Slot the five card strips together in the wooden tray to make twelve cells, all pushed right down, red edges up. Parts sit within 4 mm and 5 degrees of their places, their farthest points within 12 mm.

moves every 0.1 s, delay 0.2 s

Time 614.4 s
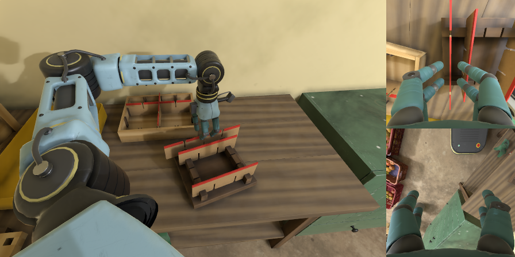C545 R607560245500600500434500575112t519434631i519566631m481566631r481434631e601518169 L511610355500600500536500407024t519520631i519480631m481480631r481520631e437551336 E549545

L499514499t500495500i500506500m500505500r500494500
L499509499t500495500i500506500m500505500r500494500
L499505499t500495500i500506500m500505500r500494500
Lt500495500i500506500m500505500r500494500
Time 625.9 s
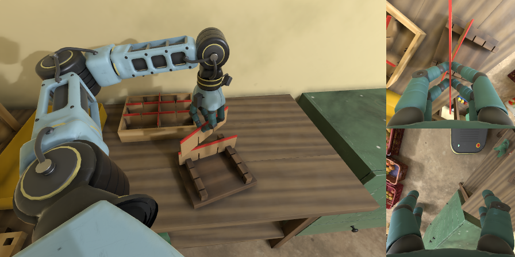C545 R607560245500600500434500575112t519434631i519566631m481566631r481434631e601518169 L510594348500600500574500433000t519506630i519493631m481493630r481506630e437550336 E549545

L469500559502476501500
L469500559502475501500
L469500559502475501500
L469501559501475501500
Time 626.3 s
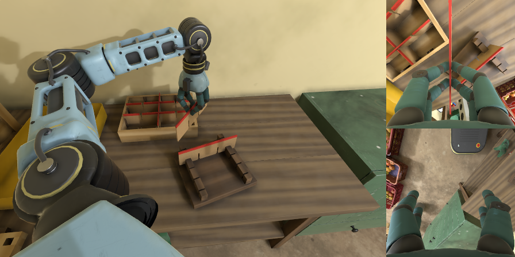C545 R607560245500600500434500575112t519434631i519566631m481566631r481434631e601518169 L501594367499600500589501455000t519506630i519493631m481493630r481506630e433551334 E549545

L469502558501475501500t500478487i500534475e513496505
L470504558501476501500e517495508
L471510555502476501500
L474517550502477501500
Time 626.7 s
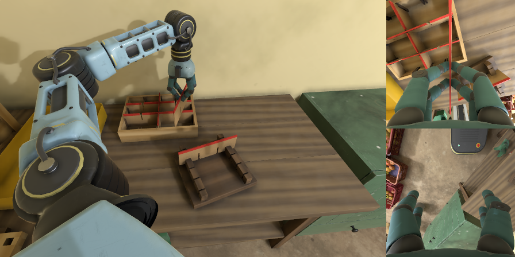C545 R607560245500600500434500575112t519434631i519566631m481566631r481434631e601518169 L491595386499600499598501481000t519506630i519493631m481493630r481506630e435551335 E549545

L481524537502481501500
L488526523502486501500
L494520511502492501500
hold
